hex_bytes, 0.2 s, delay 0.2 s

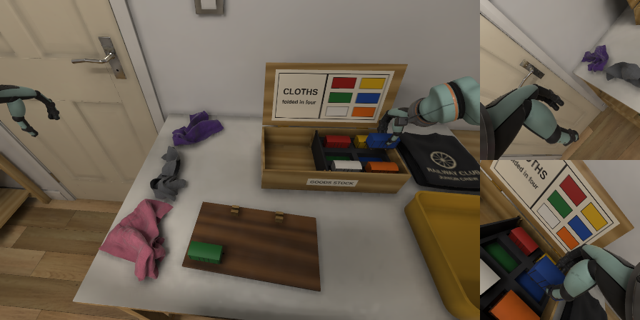R 405 423 481, 0 100 0, 2 0 100, 28, tips 11 18 104, 18 58 105, 3 58 105. L -466 320 422, 0 100 0, -16 0 -99, 50, tips 13 -8 105, 18 -70 106, 4 -70 105. Base. Head 5 38. Camera 562, -1 73 68, 100 1 0

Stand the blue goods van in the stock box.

8077F989580B8057FDD8B80080080080080080080080080080080080080080080061C800800800800800800800800800800800800800800
